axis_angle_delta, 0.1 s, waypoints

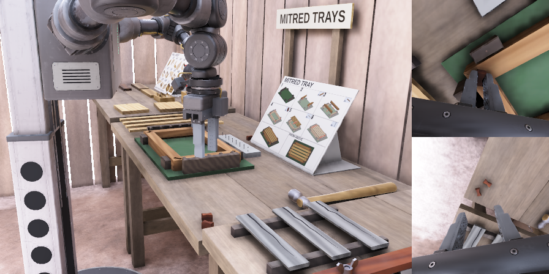R 347 -431 187, 0 0 -100, 61 79 0, 45. L 405 331 62, 1 0 -100, -52 -86 -1, 12. Base. Camera 236 -1248 434, 13 96 -26, 99 -13 0

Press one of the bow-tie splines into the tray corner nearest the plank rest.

right position: 0.1 0.0 0.0; rotation: -0.51 0.86 -0.02 0.2
left position: -0.1 0.1 -0.5; rotation: 0.26 0.97 0.00 1.2; gripper: 0.0
base: 0.0 0.0 0.0
